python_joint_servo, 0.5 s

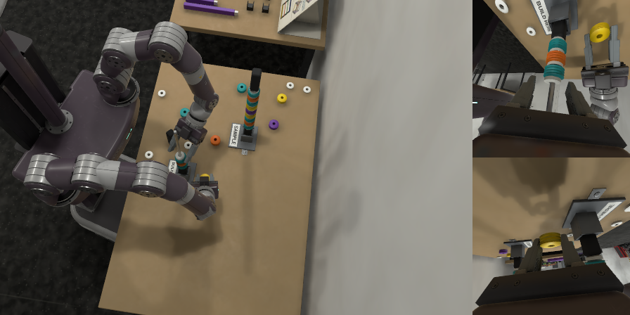R joints -17 67 7 82 -119 -52 30, 422 86 77, -31 63 -71, -90 -44 0, 39. L joints 11 22 28 115 -124 -52 17, 328 92 213, -15 -70 -70, 98 -21 0, 60. Torso joints 680. Base. Camera 682 -371 1568, -12 36 -93, 92 40 4
right.servo_j([-0.303, 1.177, 0.130, 1.424, -2.071, -0.912, 0.518])
right.gripper.move(0.039)
left.servo_j([0.191, 0.388, 0.491, 2.015, -2.161, -0.909, 0.290])
left.gripper.move(0.060)
torso.move(0.680)
base.move(0.000, 0.000, 0.000)

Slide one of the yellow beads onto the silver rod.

right.servo_j([-0.235, 0.834, 0.126, 1.683, -2.101, -0.971, 0.618])
right.gripper.move(0.028)
left.servo_j([0.469, 0.424, 0.489, 1.991, -2.297, -0.931, 0.224])
